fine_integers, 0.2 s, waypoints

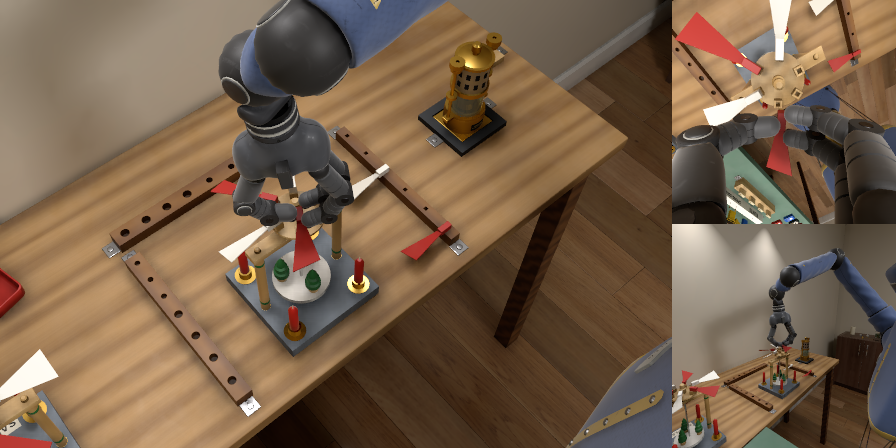R 599 93 1111, -11 -8 -99, -66 -74 13, 3, tips 0 -16 159, 15 10 160, -15 10 161. Base. Camera 192 506 1972, 35 -42 -84, -76 -65 0
59850,9263,111093,28260,-10783,-1179,310,0,-1591,15899,1517,956,16033,-1517,982,16087,0,0,0

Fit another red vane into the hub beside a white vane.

60031,9136,109954,28448,-10551,-1255,4,0,-1221,15697,1517,608,15846,-1517,634,15847,-1,3,5
